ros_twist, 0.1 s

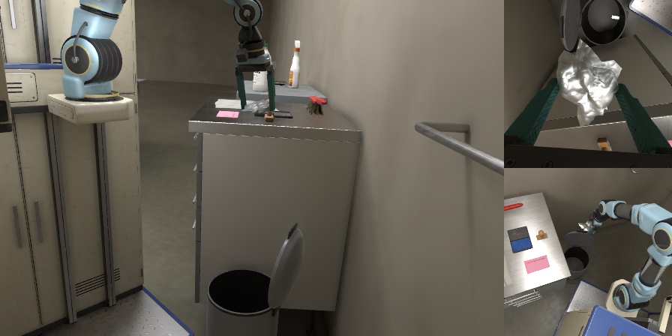R 499 -411 959, 21 -2 -98, -36 93 -10, 75. Camera -257 -1142 1110, 68 67 -30, 71 -70 6

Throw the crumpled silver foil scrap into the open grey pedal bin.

twist: {linear: {x: -0.066, y: -0.008, z: -0.207}, angular: {x: -0.01, y: -0.12, z: 0.00}}
gripper: {position: 0.074}
